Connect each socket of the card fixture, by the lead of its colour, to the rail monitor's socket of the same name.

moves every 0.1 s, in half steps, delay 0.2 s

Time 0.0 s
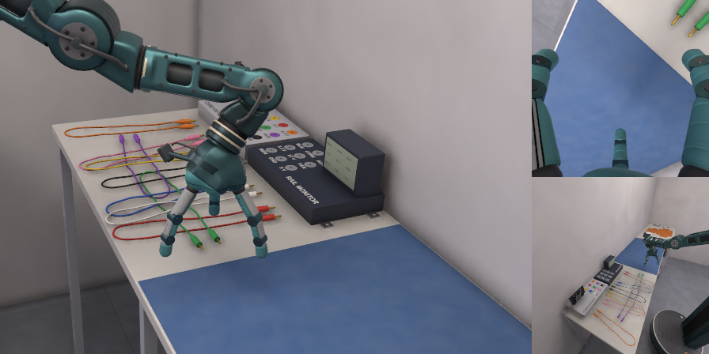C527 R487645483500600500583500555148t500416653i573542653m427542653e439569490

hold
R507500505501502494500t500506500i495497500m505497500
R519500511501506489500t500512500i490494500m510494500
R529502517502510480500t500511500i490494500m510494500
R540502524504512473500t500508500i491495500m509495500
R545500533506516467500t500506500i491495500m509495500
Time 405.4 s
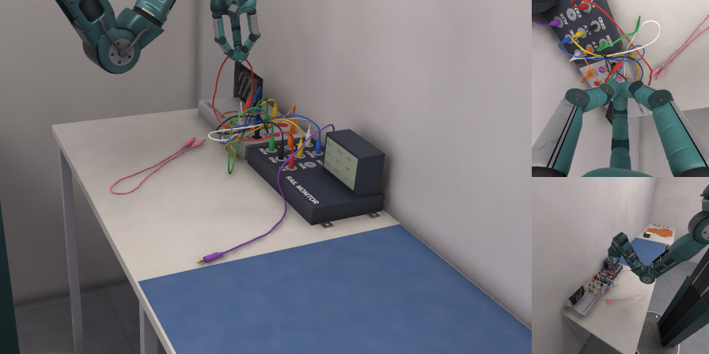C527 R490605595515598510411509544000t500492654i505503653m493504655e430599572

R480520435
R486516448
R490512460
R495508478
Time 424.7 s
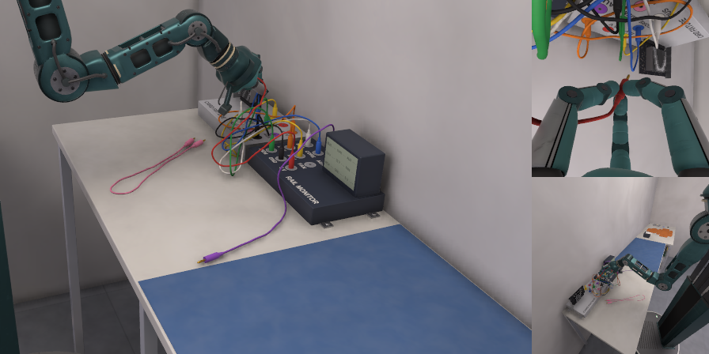C527 R502627617534556576427464559007t500489652i511506650m489506651e411607555

R564498575436454463500
R565512569436458473500
R557542556437464487500
R539564535447474497500
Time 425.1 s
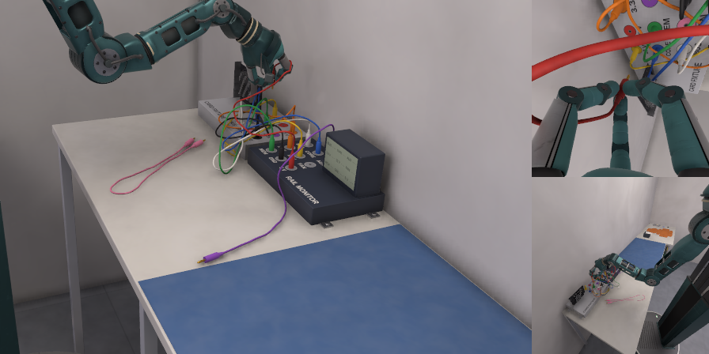C527 R513627632529578555406510534007t500489652i511506650m489506651e425602568

R519574515471488500500
R502572501
R498556496500500500500
R498534496t500512494i487493493m515491491
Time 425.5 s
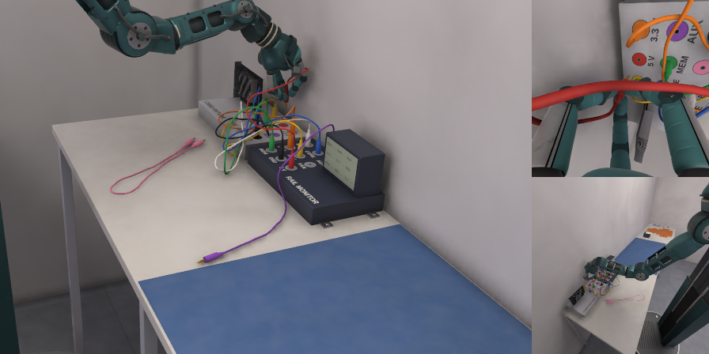C527 R520643639524591533403520514007t500489652i511506650m489506651e437592581

R499514497t500509495i491495494m512493493
hold
R500502500
Ri490494495
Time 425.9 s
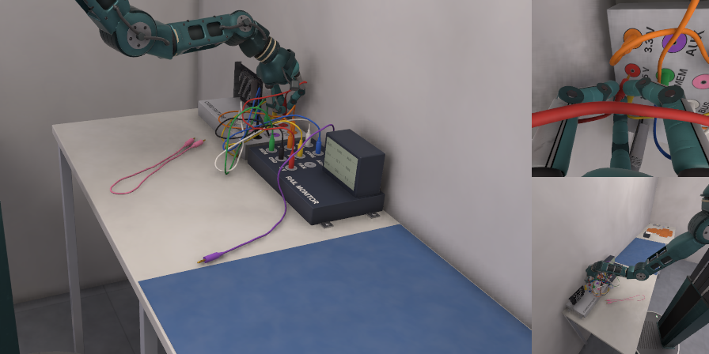C527 R520648638524591533403520513007t500489652i511506650m489506652e437592581

hold
hold
R500504500
R500510500501500503500
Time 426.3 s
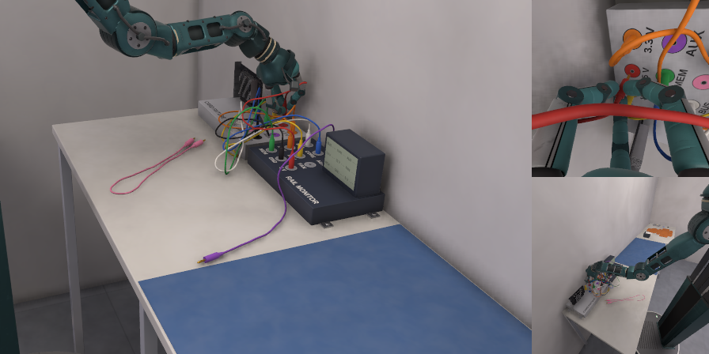C527 R520648638524591533403520514007t500489652i511506651m489506652e437592581

R500510500
R500508500
hold
hold
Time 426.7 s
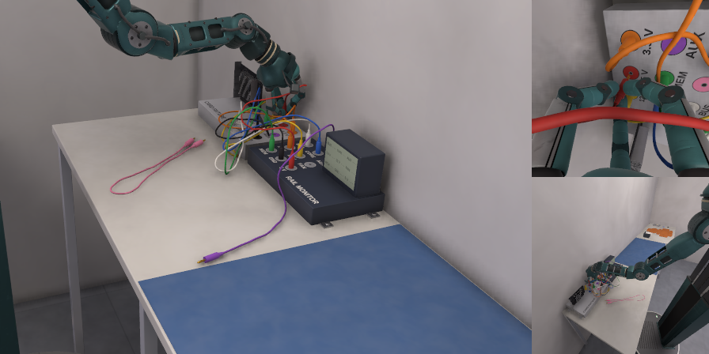C527 R520650638523591534403519514007t500489652i511506651m489506652e438592581

hold
R499500502499500502500t500510495i489494494m513492492
hold
hold
hold
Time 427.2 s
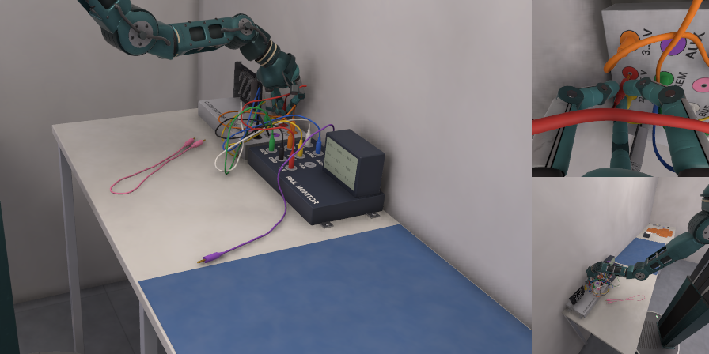C527 R520650638522592533403518514007t500489652i511506651m489506651e438591581

R500504500
R500508500
R500508500
R500508500
R500510500
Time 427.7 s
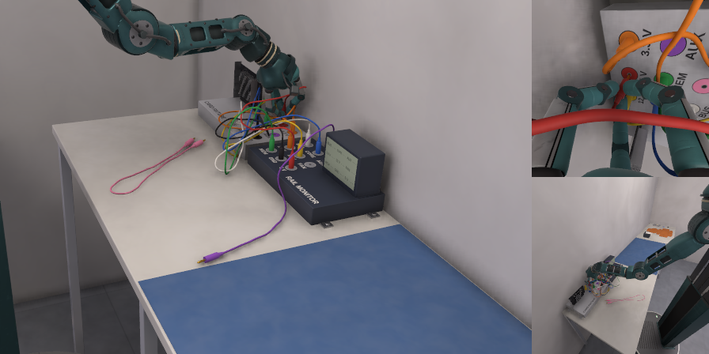C527 R520651638522592533403518514007t500489652i511506651m489506651e438591582

R500512500
R500514500499500502500t500512494i487493492m515491491
R500518500t500514493i485491491m517490489
R498522499t500515492i483490490m519489488
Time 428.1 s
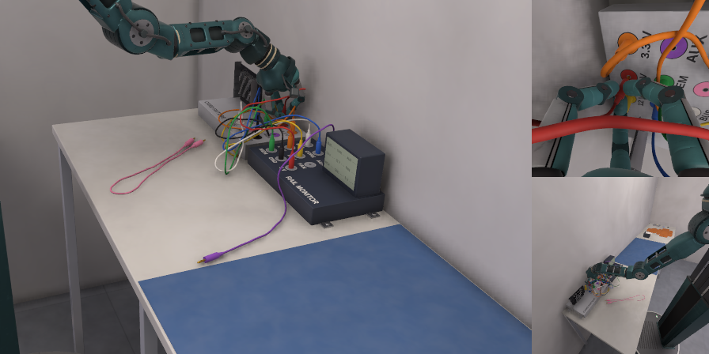C527 R520652638522592533403519514007t500489652i511506651m489506651e439591582

R500522500
R498522499
R497524501
R497528501
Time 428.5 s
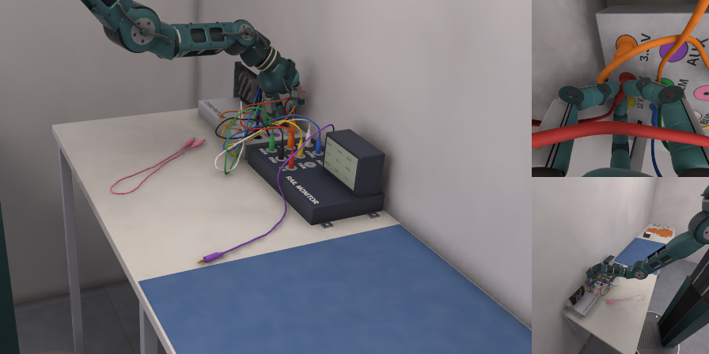C527 R520653638522592533403518513007t500490652i511506650m489506651e439590582

R499532502
hold
R499526502
hold
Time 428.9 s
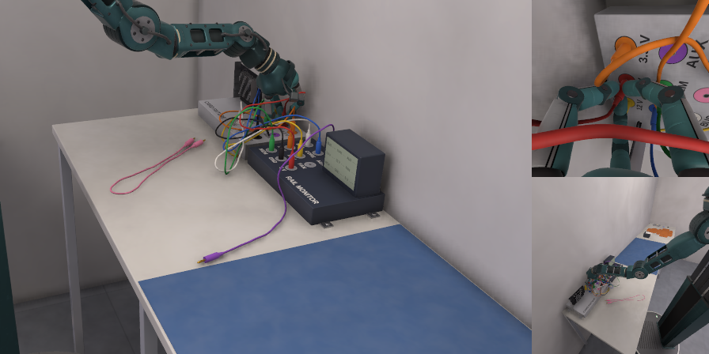C527 R520655638522592533403519513007t500489652i510506650m489506651e440589583

hold
R499526502t500522486i476486482m528484479
R499528502t500527482i471483476m533481472
R499530502
R501528503t500527482i471483476m533481472
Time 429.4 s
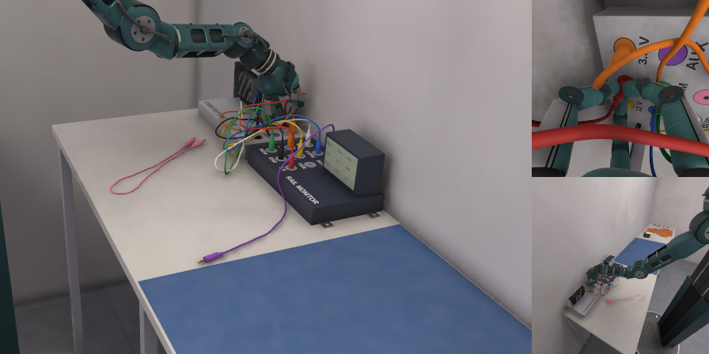C527 R520655638522592533403519513006t500490651i510506649m489506651e440590583

R499526502
R499528502
R501530503
R501532503
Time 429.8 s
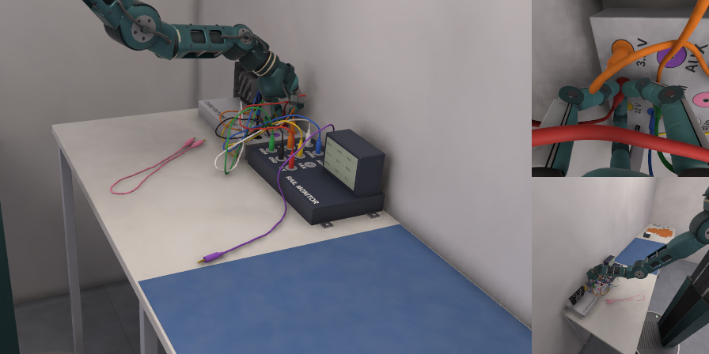C527 R520656638522592533403519513006t500490651i510506649m489506651e440589583

hold
hold
hold
hold
hold
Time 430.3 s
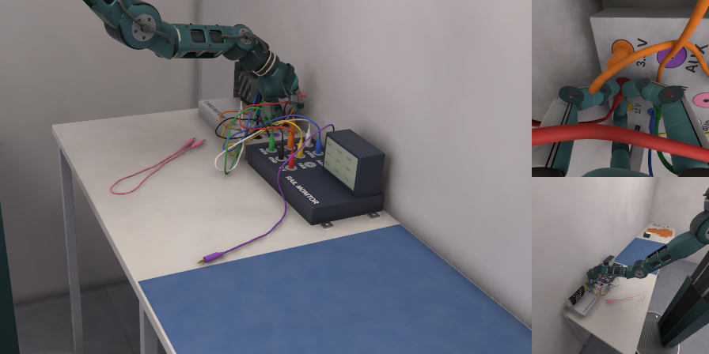C527 R520656638522592533403519513006t500490651i510506649m489506651e440589583

hold
R504506505t500524484i474485480m530483475
R501504503t500511492i486492491m517490488
Rt500496499i501501500m500500498
R499506502t500491501i507504503m494504501
R497500498t500491502i508505504m493504502
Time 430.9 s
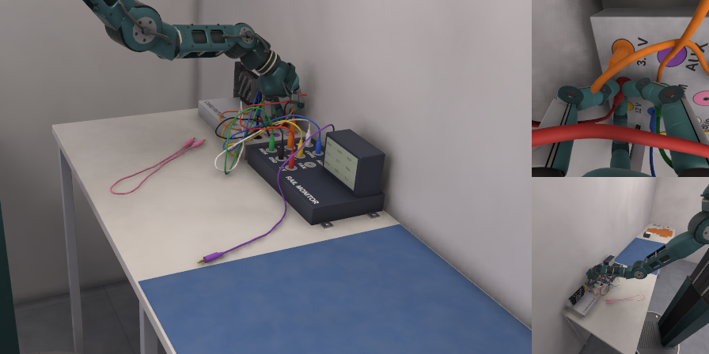C527 R520656638521592532402518513007t500489651i510506649m489506651e440590583

R498492496t500493502i508504504
R498478496t500498501i503502501m498501501
R498462499
R494440501t500501500i499499500
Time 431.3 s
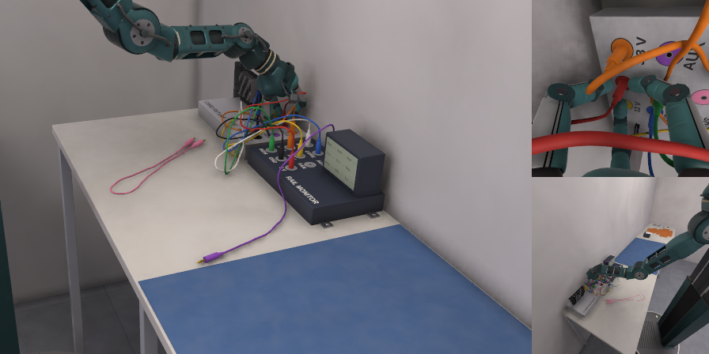C527 R519655638521592533403518513024t500480652i518510653m483510653e439591582

R490420501
R480402494498500503500
R470390483494500506500
R459394452489502510500
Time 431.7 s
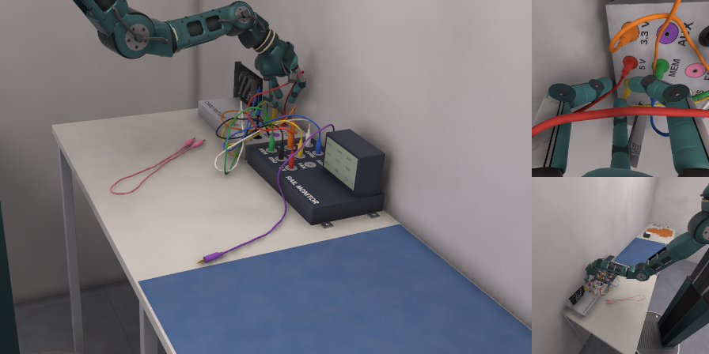C527 R517641638521592533403518514023t500480653i517510653m483510653e436593580

R456410421486504515500t500502499
R464446391481506519500
R479476374479506522500m501499500
R492496366476508525500
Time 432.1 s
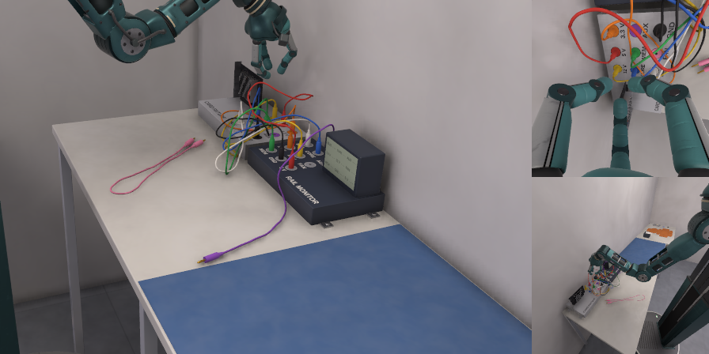C527 R508619622513597523402510515023t500481653i517510653m483510653e435595577

R497504365474508526500
R499506366471508526500
R496506366471508526500
R493510367470508528500
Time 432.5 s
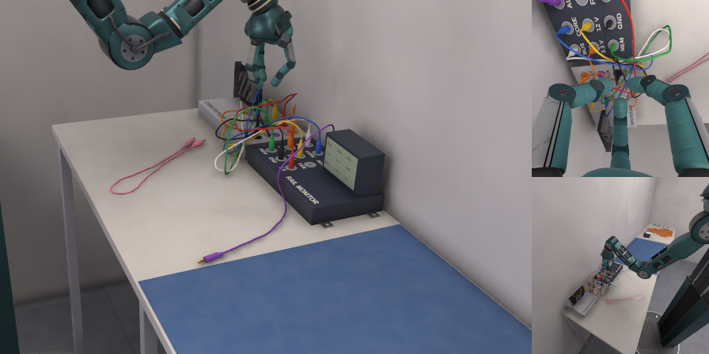C527 R506619593496600504402496520022t500481652i517510653m484509653e440595570

R495518368470508528500
R495528372471508526500
R495538375471508526500
R491544378472512525500
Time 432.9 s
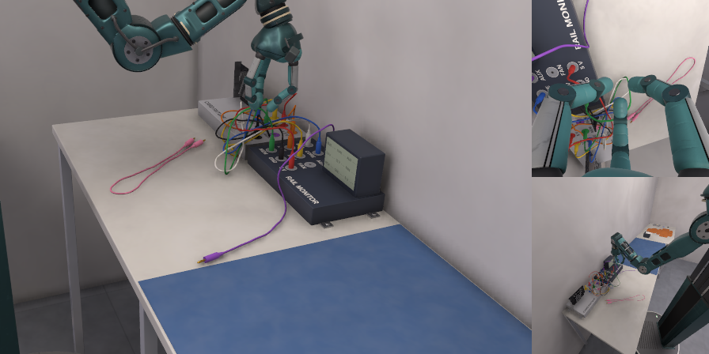C527 R504623564476596485406481528022t500481652i517510653m484509653e444593562

R491546378471518522500
R490550379470518521500
R491554382473514520500
R488562390476506518500
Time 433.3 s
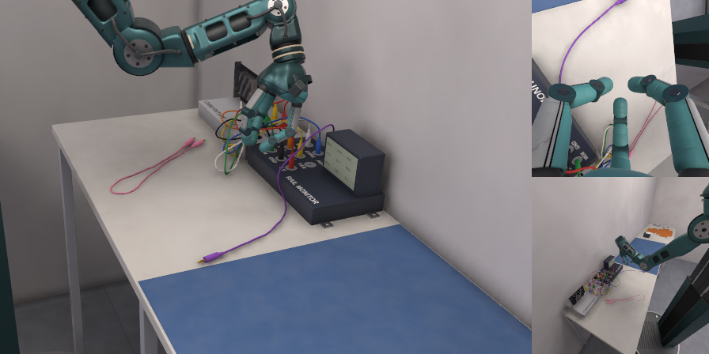C527 R502633537456585470415472544022t500481652i517510653m484509653e448592555

R485572402482500517500
R482574424489494514500
R483568446496492509500
R484554466500494504500
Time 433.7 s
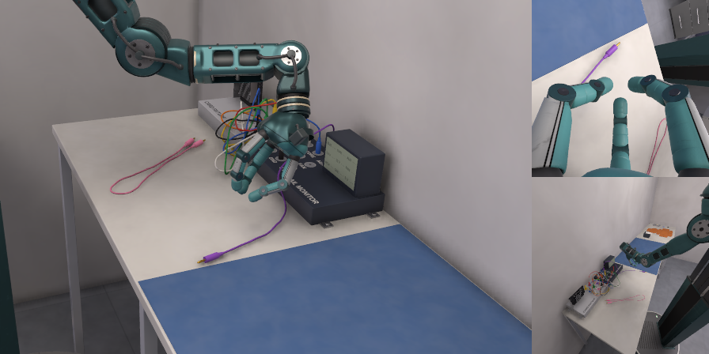C527 R498645517445574461420467550022t500481652i517510653m484509653e450591550

R488540478
R495522490
hold
hold
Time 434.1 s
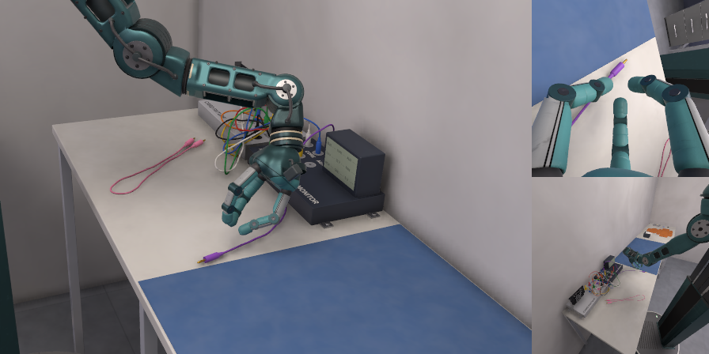C527 R495655510444571458420464547022t500481652i517510653m484509653e450590547

R499500502
hold
R498500499
R491504492
R481510485497500501500
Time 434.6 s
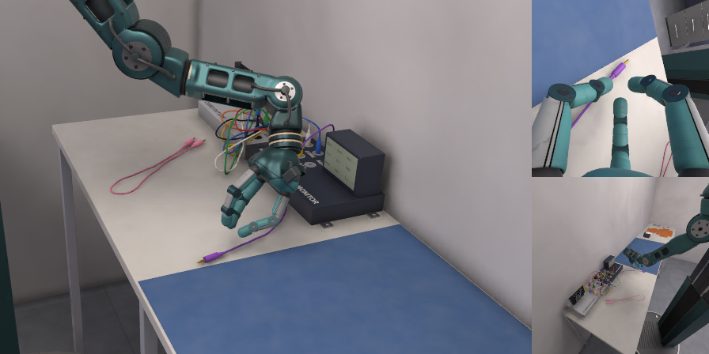C527 R495656510444572458419464547022t500481652i517510653m484509653e450591546

R473518480
R468522477497502501500
R471524479
R478526483
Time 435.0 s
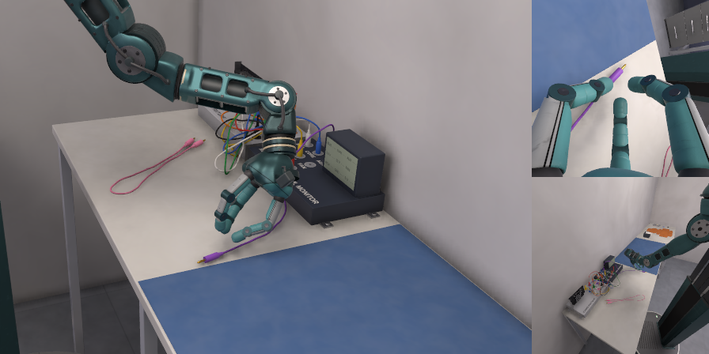C527 R492658507444571457419465547022t500481652i517510653m484509653e446593546

R486524489
R492520495
R498516499
R500512500
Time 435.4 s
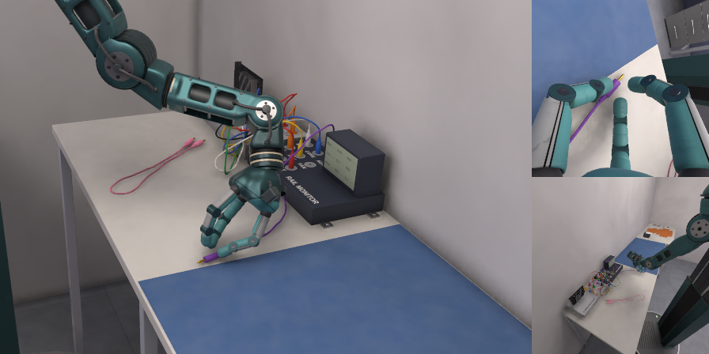C527 R487664503443571458420465549022t500481652i517510653m484509653e443595544

R500510500
R500508500t500503500i497498500m503498500
R500506500t500504501i495497500m505497500
R499506502t500503501i494497500
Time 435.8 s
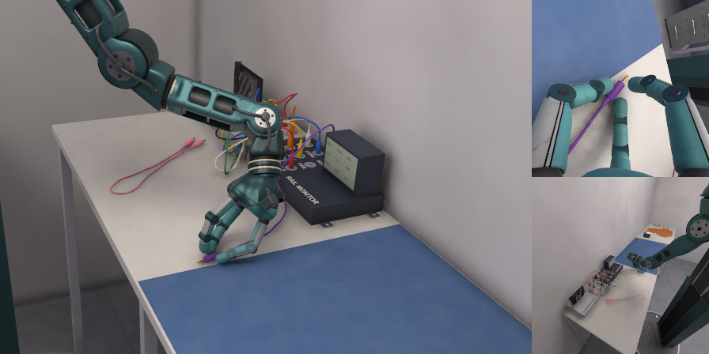C527 R487666503443571457420465548020t500483652i517510653m484509653e444594544

R499506502t500504501i494497500m505497500
Rt500501499i496498498m503498498
R497508501t500504497i494496495m507496495
Rt500506496i493496494m510494494
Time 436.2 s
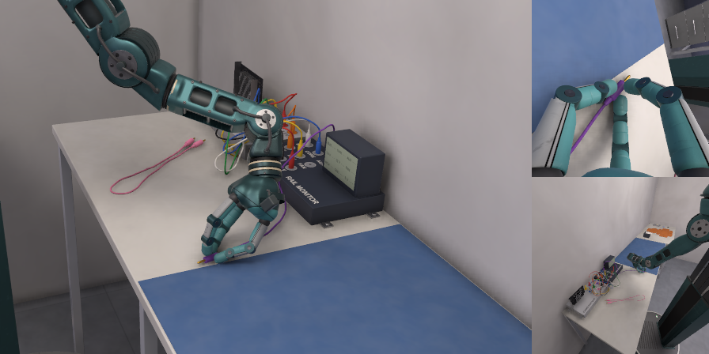C527 R487666503444571457420465548010t500487653i511506653m488507653e445594544

Rm509495495
R499504502t500505498
R499496502i499499500
R498488503
